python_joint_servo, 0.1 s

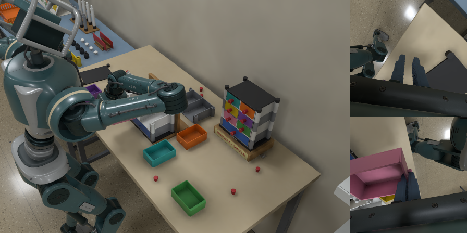R joints 106 35 -107 139 -81 56 11, 233 -40 134, -16 31 -94, -99 1 17, 2. L joints 116 116 -124 133 -104 90 -48, 233 428 61, -1 0 -100, 93 37 -1, 16. Torso joints 402. Base. Camera -220 -1079 1088, 46 59 -66, 80 -60 2
right.servo_j([1.853, 0.617, -1.869, 2.433, -1.407, 0.970, 0.195])
right.gripper.move(0.002)
left.servo_j([2.023, 2.017, -2.164, 2.317, -1.823, 1.579, -0.834])
left.gripper.move(0.016)
torso.move(0.402)
base.move(0.000, 0.000, 0.000)

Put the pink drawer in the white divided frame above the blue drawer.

right.servo_j([1.840, 0.624, -1.876, 2.399, -1.415, 0.975, 0.154])
right.gripper.move(0.000)
